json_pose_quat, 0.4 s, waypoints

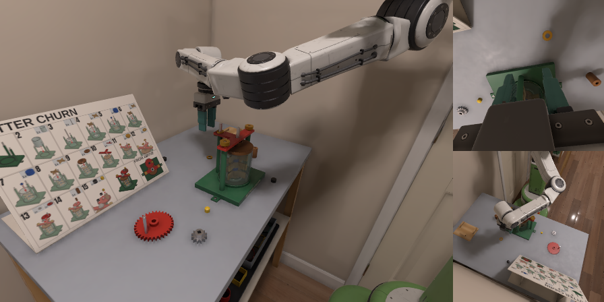R 820 95 168, -1 0 -100, 2 -100 0, 42. Base. Camera 359 724 472, 45 -76 -46, -84 -53 6
{"arm": {"position": [0.820, 0.095, 0.168], "rotation": [0.000, -1.000, -0.008, 0.004], "gripper": 0.042}, "base": [0.000, 0.000, 0.000]}

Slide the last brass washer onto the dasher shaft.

{"arm": {"position": [0.843, 0.039, 0.044], "rotation": [0.001, -1.000, -0.008, 0.001]}}
